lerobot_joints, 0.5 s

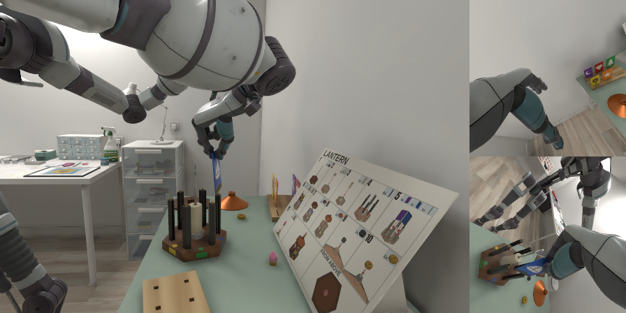R joints 100 42 -92 86 137 -82 -128, 656 -92 263, 7 48 -88, -92 37 13, 0, tips 21 50 153, 25 67 155, 9 56 79. L joints 55 57 -8 103 56 -91 15, 701 502 398, 0 0 -100, -100 0 0, 119, tips 21 14 152, 30 -130 154, 6 -130 154. Torso joints 521. Base. Camera 657 -726 371, 7 98 -18, 100 -7 2
{"right_j1.pos": 100.3, "right_j2.pos": 42.0, "right_j3.pos": -91.9, "right_j4.pos": 86.1, "right_j5.pos": 137.4, "right_j6.pos": -81.9, "right_j7.pos": -128.4, "right_grip.pos": 0, "right_thumb_x.pos": 21.4, "right_thumb_y.pos": 49.7, "right_thumb_z.pos": 152.7, "right_index_x.pos": 24.7, "right_index_y.pos": 67.1, "right_index_z.pos": 154.7, "right_middle_x.pos": 8.7, "right_middle_y.pos": 55.7, "right_middle_z.pos": 78.7, "left_j1.pos": 55.1, "left_j2.pos": 56.8, "left_j3.pos": -8.0, "left_j4.pos": 102.8, "left_j5.pos": 56.3, "left_j6.pos": -91.5, "left_j7.pos": 15.0, "left_grip.pos": 100, "left_thumb_x.pos": 21.4, "left_thumb_y.pos": 13.5, "left_thumb_z.pos": 151.9, "left_index_x.pos": 29.9, "left_index_y.pos": -129.6, "left_index_z.pos": 153.6, "left_middle_x.pos": 5.8, "left_middle_y.pos": -130.1, "left_middle_z.pos": 154.5, "t1.pos": 521.0, "forward.pos": 0.0, "left.pos": 0.0, "turn_left.pos": 0.0}

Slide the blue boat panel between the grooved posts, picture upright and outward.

{"right_j1.pos": 99.9, "right_j2.pos": 41.4, "right_j3.pos": -92.2, "right_j4.pos": 85.4, "right_j5.pos": 136.4, "right_j6.pos": -83.6, "right_j7.pos": -129.9, "right_grip.pos": 0, "right_thumb_x.pos": 24.2, "right_thumb_y.pos": 62.7, "right_thumb_z.pos": 148.5, "right_index_x.pos": 26.9, "right_index_y.pos": 54.1, "right_index_z.pos": 149.8, "right_middle_x.pos": 8.7, "right_middle_y.pos": 55.7, "right_middle_z.pos": 78.6, "left_j1.pos": 55.2, "left_j2.pos": 56.8, "left_j3.pos": -8.0, "left_j4.pos": 102.8, "left_j5.pos": 56.3, "left_j6.pos": -91.5, "left_j7.pos": 15.0, "left_grip.pos": 100, "left_thumb_x.pos": 21.4, "left_thumb_y.pos": 13.5, "left_thumb_z.pos": 151.9, "left_index_x.pos": 29.9, "left_index_y.pos": -129.6, "left_index_z.pos": 153.6, "left_middle_x.pos": 5.8, "left_middle_y.pos": -130.1, "left_middle_z.pos": 154.5, "t1.pos": 520.9, "forward.pos": 0.0, "left.pos": 0.0, "turn_left.pos": 0.0}
